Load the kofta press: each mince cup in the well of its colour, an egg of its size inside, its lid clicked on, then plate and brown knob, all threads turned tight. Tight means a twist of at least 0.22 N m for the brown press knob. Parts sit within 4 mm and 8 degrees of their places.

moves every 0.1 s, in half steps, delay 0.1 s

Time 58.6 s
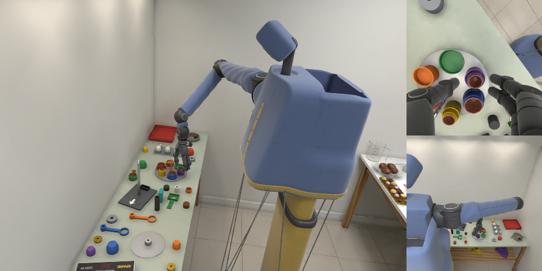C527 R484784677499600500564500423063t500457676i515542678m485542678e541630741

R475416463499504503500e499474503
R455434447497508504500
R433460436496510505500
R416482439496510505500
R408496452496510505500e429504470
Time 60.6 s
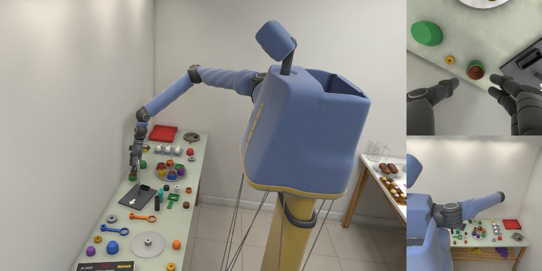C527 R408781659480598492539500408063t500456676i515542678m485542678e500636718

hold
hold
hold
R505524497e490512490
R507550496497500499500e487526484
R505560497
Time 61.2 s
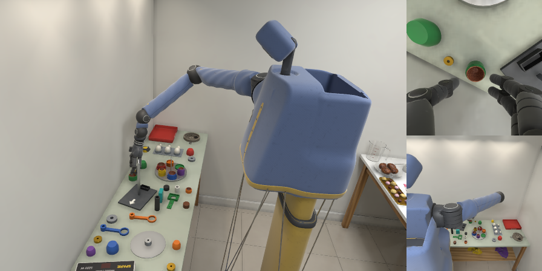C527 R408785658480598491540500408063t500456676i515542678m485542678e500637718

R503554501
R502536499
R501514497
R504502498
R504498498
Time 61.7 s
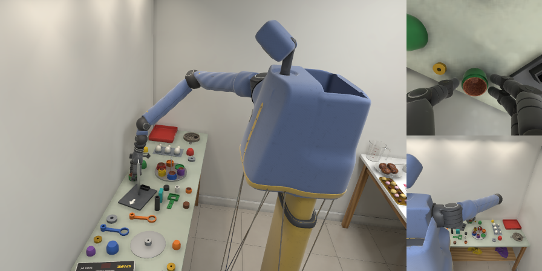C527 R408796658481598490540499408063t500456676i515542678m485542678e498644714

hold
hold
Rt500505500i500495500m500495500
hold
Rt500505500m500495500
Rt500505500i500496500m500495500
